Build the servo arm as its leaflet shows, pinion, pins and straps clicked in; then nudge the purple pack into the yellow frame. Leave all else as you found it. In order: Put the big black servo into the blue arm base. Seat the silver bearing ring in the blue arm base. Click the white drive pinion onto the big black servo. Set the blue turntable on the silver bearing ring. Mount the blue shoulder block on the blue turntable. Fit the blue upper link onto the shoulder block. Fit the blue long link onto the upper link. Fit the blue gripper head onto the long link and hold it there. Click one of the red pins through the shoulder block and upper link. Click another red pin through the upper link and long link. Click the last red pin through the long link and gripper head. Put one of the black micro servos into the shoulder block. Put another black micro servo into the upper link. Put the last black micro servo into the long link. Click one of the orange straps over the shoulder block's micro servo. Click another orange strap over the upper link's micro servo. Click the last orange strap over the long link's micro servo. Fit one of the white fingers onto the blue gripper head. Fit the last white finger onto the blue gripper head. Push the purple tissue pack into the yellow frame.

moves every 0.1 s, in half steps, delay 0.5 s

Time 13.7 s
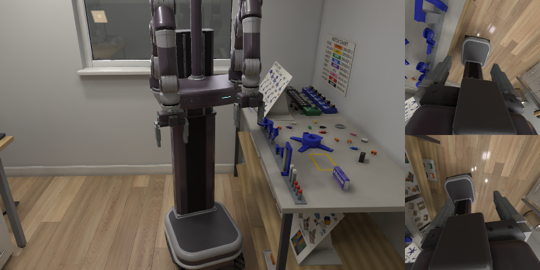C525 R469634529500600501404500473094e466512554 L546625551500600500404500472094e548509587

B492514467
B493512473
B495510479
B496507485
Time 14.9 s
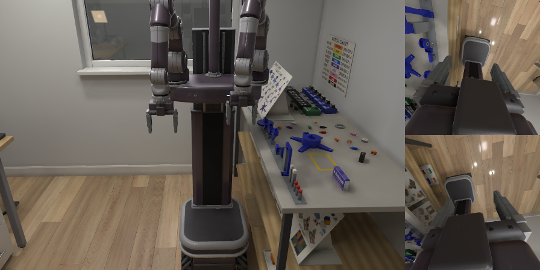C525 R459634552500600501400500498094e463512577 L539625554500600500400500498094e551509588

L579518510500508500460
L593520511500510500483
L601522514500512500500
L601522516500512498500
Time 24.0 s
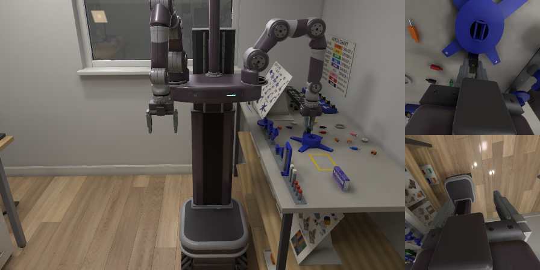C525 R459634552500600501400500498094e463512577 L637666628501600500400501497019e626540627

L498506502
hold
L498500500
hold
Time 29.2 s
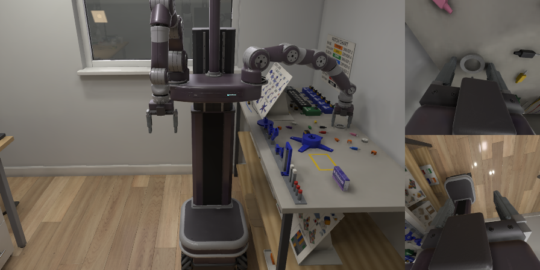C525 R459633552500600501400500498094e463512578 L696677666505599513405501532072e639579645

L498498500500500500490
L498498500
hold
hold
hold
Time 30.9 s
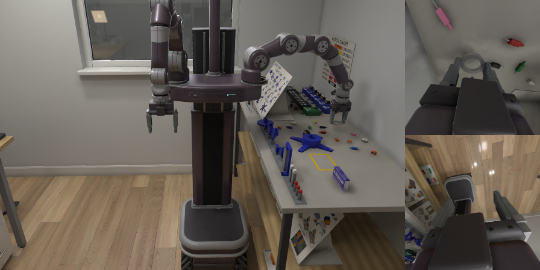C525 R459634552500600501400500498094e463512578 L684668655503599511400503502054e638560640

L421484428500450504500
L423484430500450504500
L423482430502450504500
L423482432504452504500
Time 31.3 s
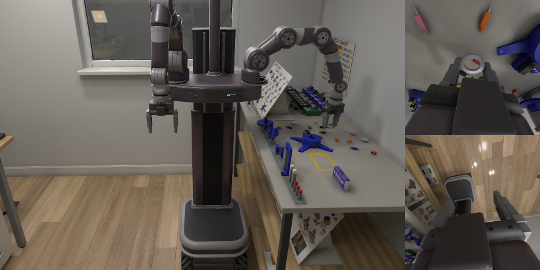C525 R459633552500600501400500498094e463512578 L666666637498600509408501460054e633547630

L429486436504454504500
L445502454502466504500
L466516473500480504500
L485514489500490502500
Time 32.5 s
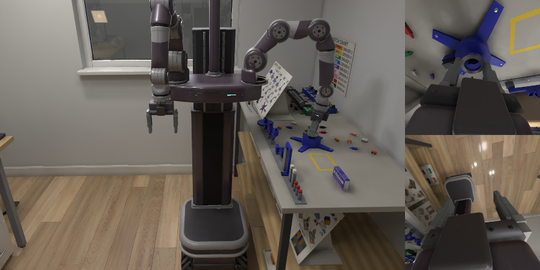C525 R459634552500600501400500498094e463512578 L637663611488599508451501413054e625540610

L498508502
L496508502
L498508502
L498510500
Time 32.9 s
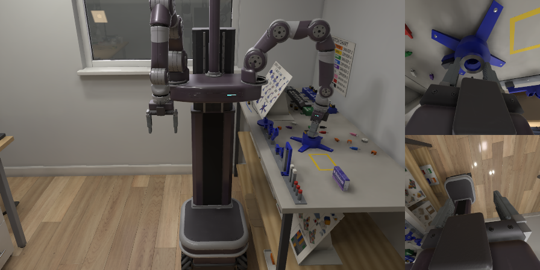C525 R459634552500600501400500498094e463512578 L637664610488599507451500413054e626540611

L498508500
hold
hold
L498500502498500500512
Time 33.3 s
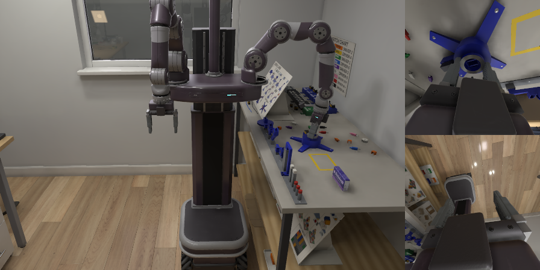C525 R459634552500600501400500498094e463512578 L637666611488599507451500413054e626542611

hold
hold
hold
hold
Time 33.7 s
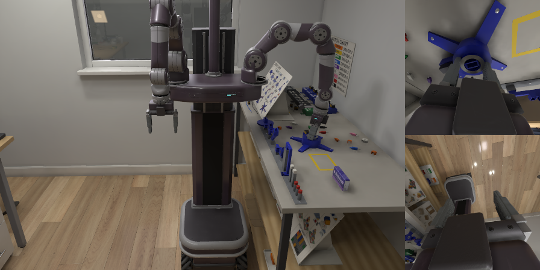C525 R459634552500600501400500498094e463512578 L637668610488599507451500413054e627543610

hold
L508476499500500498500
L522458498500500496500
L552470500498498494500
L582492504496498494500
L598506505495498492500
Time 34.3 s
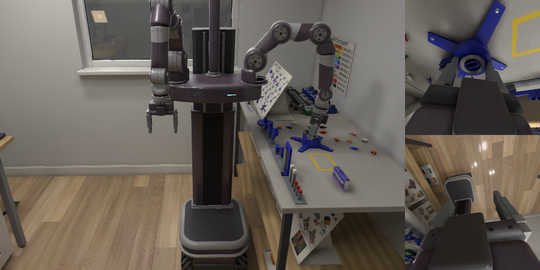C525 R459634552500600501400500498094e463512578 L637668611488599506451500413066e627543611

L602510506495498490500
L600508506497500490500
L598504505497500490500
L600502508495498488500
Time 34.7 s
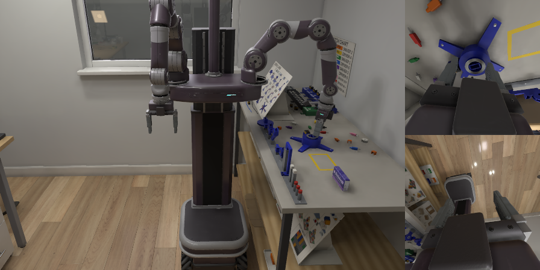C525 R459634552500600501400500498094e463512578 L649662610492600505452500412066e628541613

L600502508493500487500
L601502512493500487500
L601500514493500487500
L597500519493502487500
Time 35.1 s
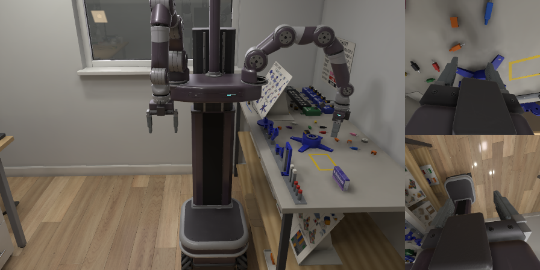C525 R460633552500600501400500498094e463512578 L669664611498600502453500412066e632547615

L589502523495502488500
L561512521497500490500
L531522516496500494500
L511516509
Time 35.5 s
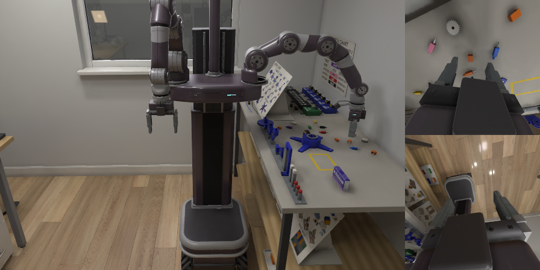C525 R459634552500600501400500498094e463512578 L691665613505600497453500412066e638557618

hold
hold
hold
hold
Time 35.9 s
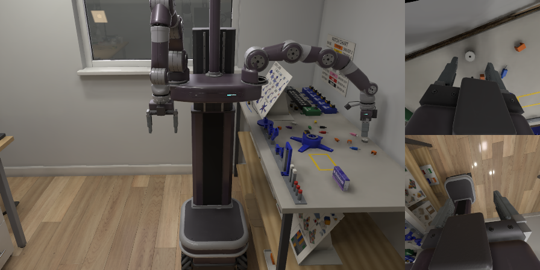C525 R459633552500600501400500498094e463512578 L708668618511599493452499412066e642574623

L502518500500500498480
L504536498
L504538496
L504530498
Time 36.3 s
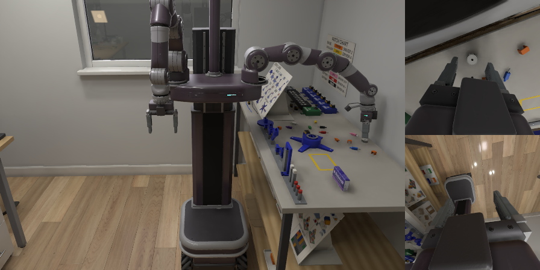C525 R459634552500600501400500498094e463512578 L708669618512599492452499412066e642575623

L500516500
hold
hold
hold
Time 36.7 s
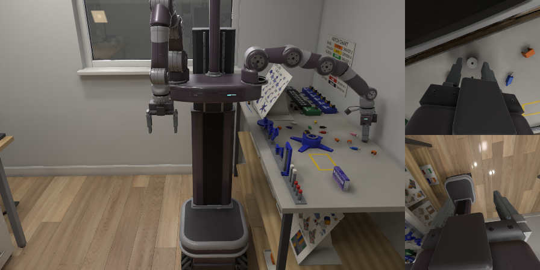C525 R459633552500600501400500498094e463512578 L709675618513599492452499412046e641583623

hold
L500498500500500500460
L498498500500500500460
L498498500500500500462
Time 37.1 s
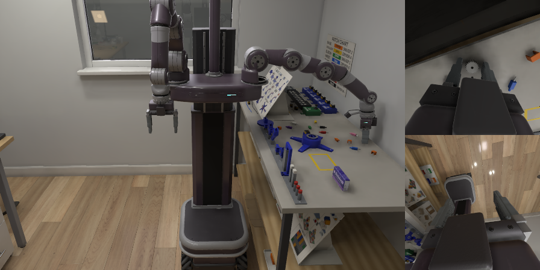C525 R459634552500600501400500498094e463512578 L709677617513599492452500412046e641586623

hold
hold
hold
hold
hold
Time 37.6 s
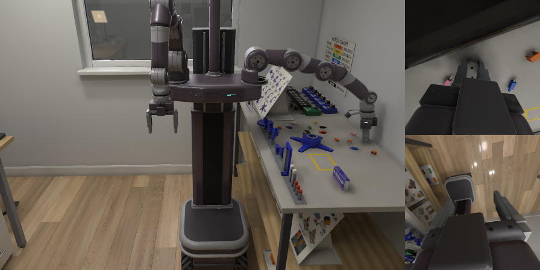C525 R459633552500600501400500498094e463512578 L709677617513599492452500412025e641587623

L496472502500504500500
L492450501500510500500
L466454503500528502500
L437468505498546502500
L419480508498554502500
L409488509498556502500
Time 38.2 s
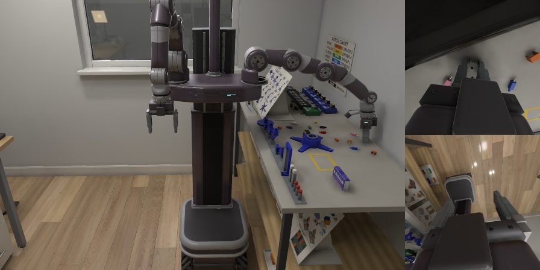C525 R460634552500600501400500498094e463512578 L709675617513599492451500413025e641584623

L407490509498556502500
L407488509498556502500
L405486509498556500500
L403484509500556500500
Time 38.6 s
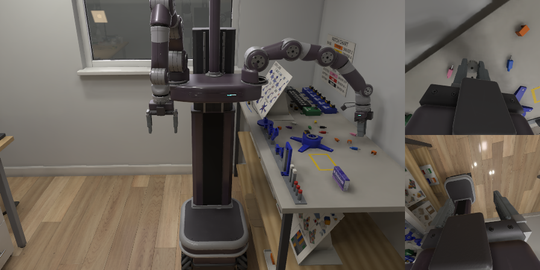C525 R459634552500600501400500498094e463512578 L701669618511599489431500427025e641570624

L403482509500556500500
L405482511500558500500
L405482511502558500500
L403482511502556500500
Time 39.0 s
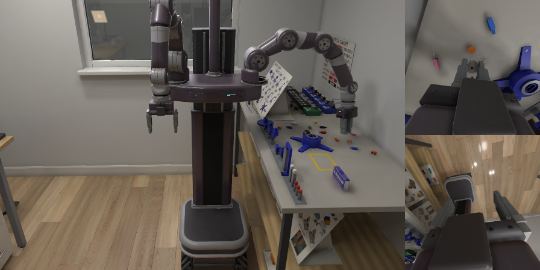C525 R459634552500600501400500498094e463512578 L678666620506599484406500467025e634553628

L403482511502556502500
Re500500502 L411484511502552502500e476470502
L433500509502540502500
L458516505502524504500
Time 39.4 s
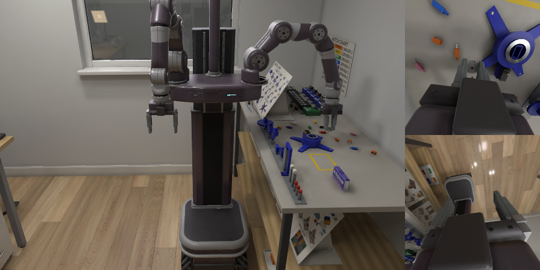C525 R459634552500600501400500498094e463512578 L660663622501599484400501504025e629545629

L480512502502512502500
L494502502500504500500
hold
hold
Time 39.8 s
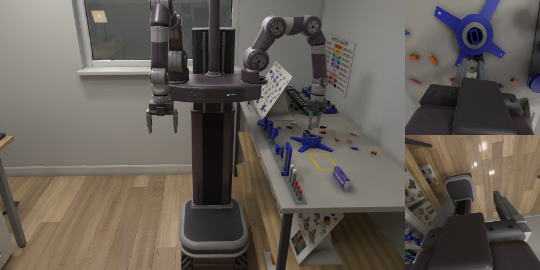C525 R459634552500600501400500498094e463512578 L640660625494599487411501545025e621538630

hold
hold
L500502500
L498506500500500498500
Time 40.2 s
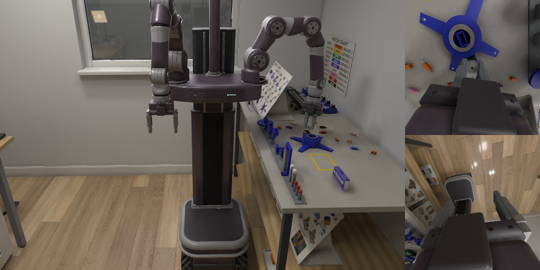C525 R459633552500600501400500498094e463512578 L637662625492599487413500550025e621539630

L498508498
L500508500
L498510500
L498510500
L498510500
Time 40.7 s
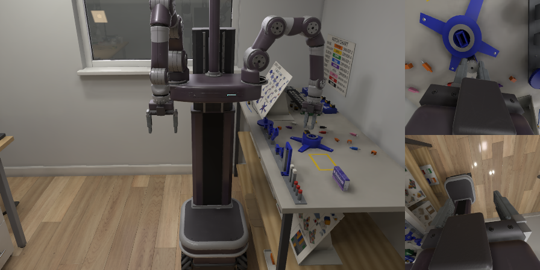C525 R459634552500600501400500498094e463512578 L637663625492599487413500550025e621539630

L498506502500500498500
hold
L498498500500500500500
hold
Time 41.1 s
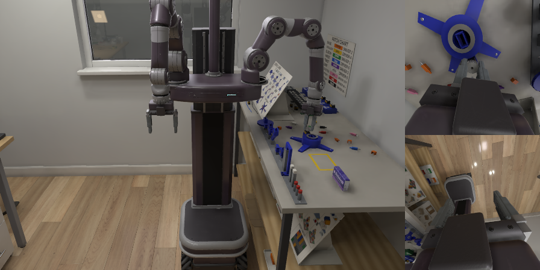C525 R459634552500600501400500498094e463512578 L637665625493599487413500550025e622542630

hold
hold
hold
hold
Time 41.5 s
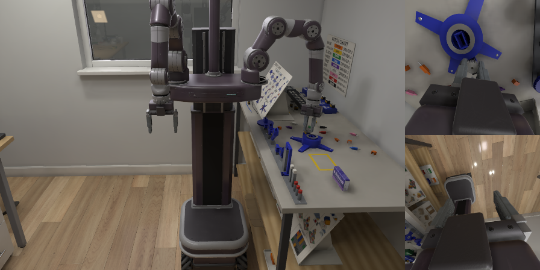C525 R459634552500600501400500498094e463512578 L637666625494599487413501550025e622542630

L500500500
L500506500
L500510502
L500514502
L500518502
hold
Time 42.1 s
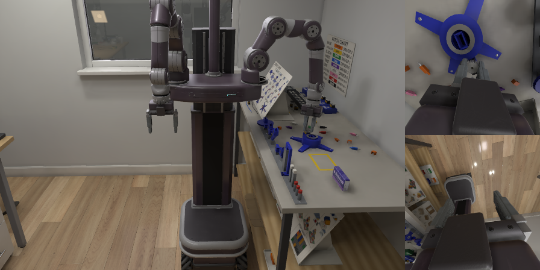C525 R459633552500600501400500498094e463512578 L637666625493599487413500550025e622542630

L502500500
hold
hold
hold
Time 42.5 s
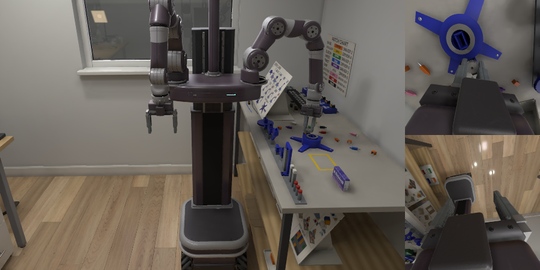C525 R459634552500600501400500498094e463512578 L637667625494599487413501550025e622543630

hold
hold
L500500502500500500513
hold
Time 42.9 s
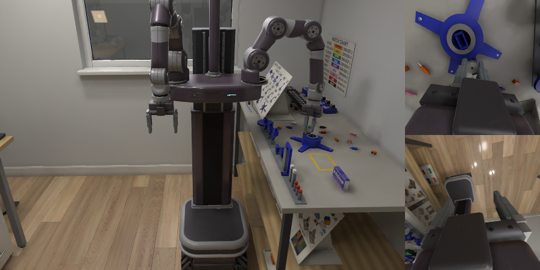C525 R459634552500600501400500498094e463512578 L637667625493599487413500550025e622543630

hold
hold
hold
hold
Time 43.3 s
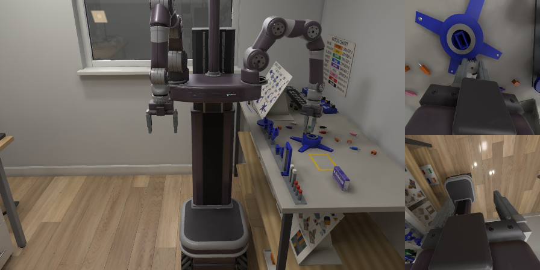C525 R459634552500600501400500498094e463512578 L637667625493599487413500550036e622543630

L498472502502504500500
L494450496502510500500
L474452466504520498500
L455462436506528498500
L448460424506532498500
L449456428504532498500
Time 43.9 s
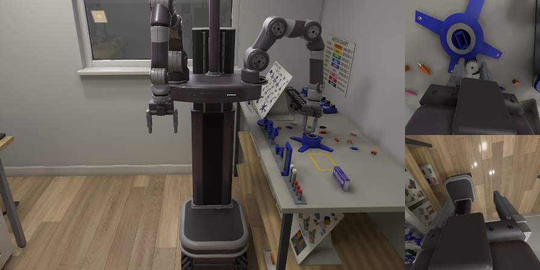C525 R459633552500600501400500498094e463512578 L637667625493599487413500550038e622543630

L458462443504528500500
L471474462502520500500
L485486481
hold
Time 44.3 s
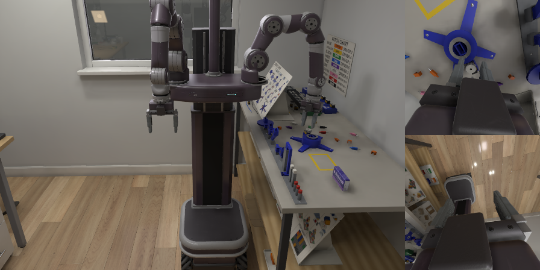C525 R459633552500600501400500498094e463512578 L631656616493599493423499564038e615530619

hold
hold
L498498500
L498498500500502500500 B501498506
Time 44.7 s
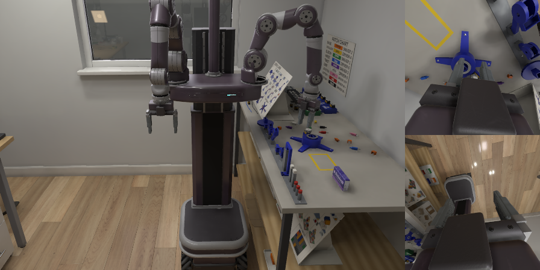C525 R459634552500600501400500498094e463512578 L623649604493600497436498577038e610525611

B503495516
B505491527
B506487538
B508484548
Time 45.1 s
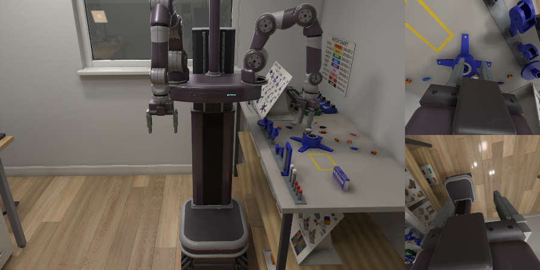C525 R459634552500600501400500498094e463512578 L623649604493600497436498577038e610525611

B510482556
B512479563
B513477569
B513476573
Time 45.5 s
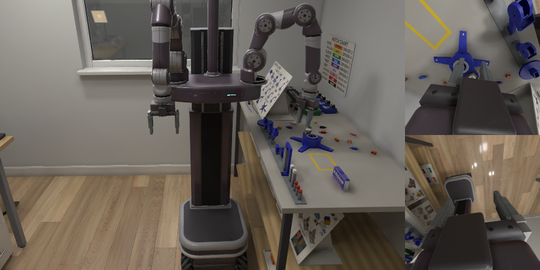C525 R462633547500600501400500492094e464512572 L623649609493600497432498573038e608525616

B514476576
B514476577
B514476576
B513476572
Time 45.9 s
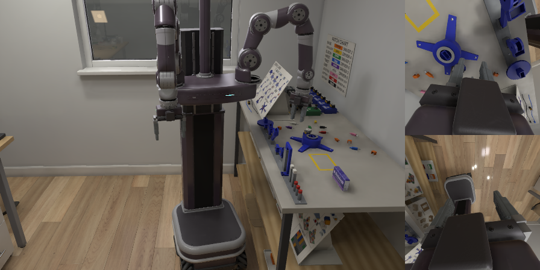C525 R469633536500600501403500477094e467512562 L619649622494600495421498562038e604525625

B512477568
B511480562
B510483554
B508485546
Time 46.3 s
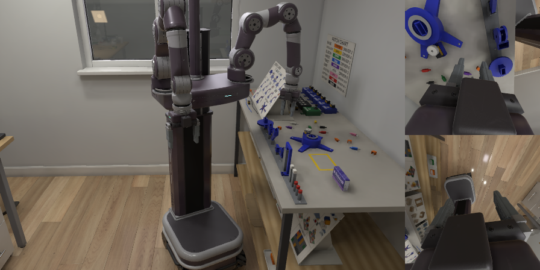C525 R486634520500600501412500452094e479512542 L608649641495600494408498539038e591525643

B506488536
B505492525
B503495514
B501498506
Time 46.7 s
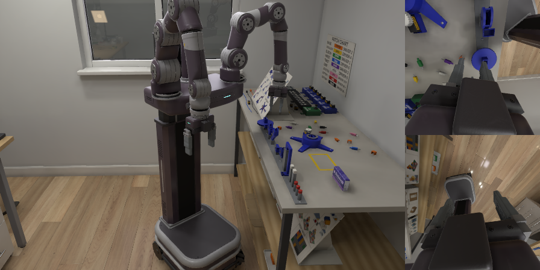C525 R501634510500600501424500435094e489512532 L596649654497600493402498520038e580525652

B502499509
B506497520
B510494531
B513493541
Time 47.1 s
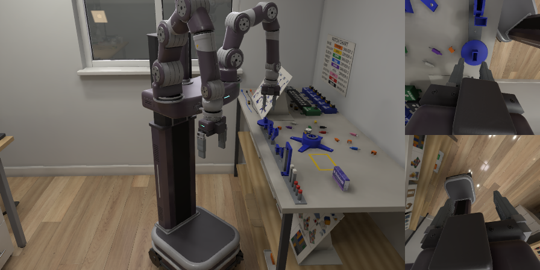C525 R510634507500600501430500428094e494512527 L590649659497600493401498510038e575525655

B516492551
B519490559
B521489566
B522489571
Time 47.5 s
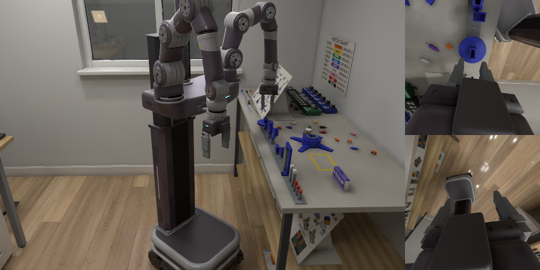C525 R515633507500600500434500425094e500512525 L588649662497600492400498505038e573525657

B524488574
B524488576
B524488576
B524488575
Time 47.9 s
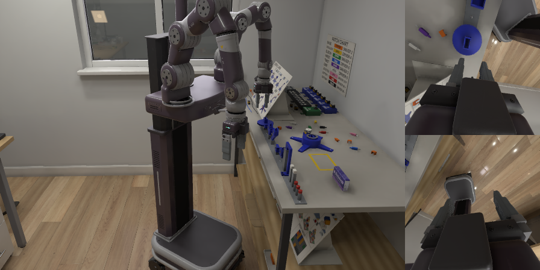C525 R534633504500600501447500415094e517512520 L580649669499600492401498489038e566525662

B522489571
B521490566
B519490560
B516491552
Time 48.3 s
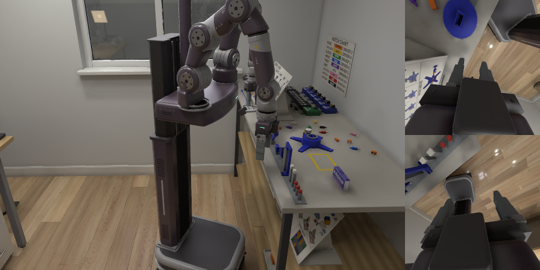C525 R561634506499600501468500405094e541512518 L568649678500600492406498466038e555525668

B513493542
B510495532
B507497522
B503498510
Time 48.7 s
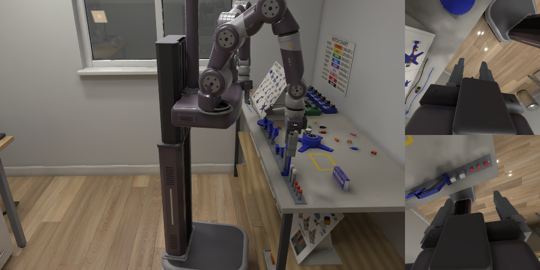C525 R585634514499600500489500401094e563512521 L555649683502600492415498447038e545525671

hold
hold
hold
hold
